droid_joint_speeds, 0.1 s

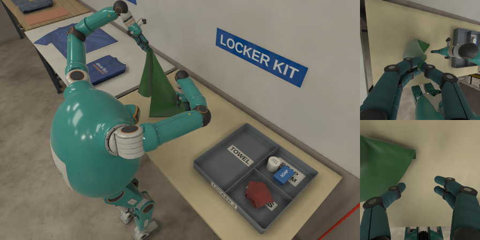R joints 86 28 -67 83 -101 92 -19, 479 -1 902, 1 0 -100, 0 -100 0, 58, tips 0 -38 145, 12 37 146, -12 37 146. L joints 95 88 -49 105 -65 88 -44, 447 255 1208, 29 -35 -89, -7 -94 34, 0, tips 0 6 145, 12 -5 147, -12 -2 147. Torso joints 477. Base. Camera -166 -784 1856, 43 55 -72, 76 -64 -3

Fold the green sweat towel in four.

[0.05, -0.27, -0.06, -0.44, -0.01, -0.07, -0.30, 0.55, 0.000, 0.022, 0.000, 0.000, -0.025, 0.000, 0.000, -0.027, 0.000, 0.00, 0.00, 0.00, -0.01, 0.00, 0.00, -0.01, 1.00, 0.000, 0.000, 0.000, 0.000, 0.000, 0.000, 0.000, 0.000, 0.000, 0.000, 0.000, 0.000, 0.00]
